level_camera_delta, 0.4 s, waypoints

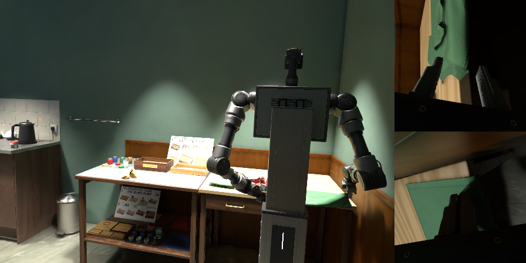R 960 553 1625, 30 85 44, -22 51 -83, 3. L 504 598 1685, 77 37 52, -31 93 -21, 49. Base. Camera 1423, 0 12 99, 100 -3 0

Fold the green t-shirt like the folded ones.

R512500525472500508499 L500500500 B500500500
